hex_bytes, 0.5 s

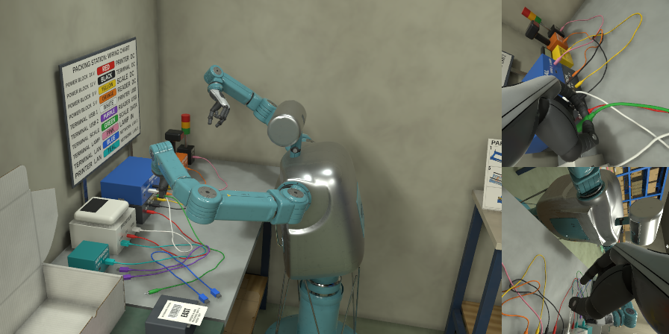R -126 681 2033, -38 82 -43, 75 0 -66, 15, tips 15 26 124, 15 68 125, 6 44 74. L -284 837 1633, -15 98 -13, 3 -13 -99, 0, tips 18 -35 106, 20 -56 109, 7 -44 63. Base. Camera 974, 2 40 92, 100 -4 0

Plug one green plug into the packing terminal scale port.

800800800800800800D7C8008008008008008008008008007E62457497D77BF9A7FFF800800800800800800800800800800800800
